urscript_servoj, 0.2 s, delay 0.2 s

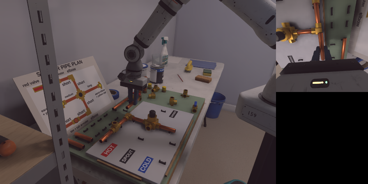R joints 49 48 97 0 35 -80, 432 -431 113, 0 -1 -100, 52 -85 1, 14. Torso joints 548. Base. Camera 832 246 509, -49 -77 -40, -85 52 3
servoj([0.8581, 0.8421, 1.6860, -0.0025, 0.6078, -1.4018])
rq_move(221)
set_torso([0.548])
set_base([0.000, 0.000, 0.0000])

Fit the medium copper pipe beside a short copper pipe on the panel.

servoj([0.6561, 0.6928, 1.8741, -0.0027, 0.5770, -1.2002])
rq_move(254)
set_base([0.000, 0.000, -0.0001])
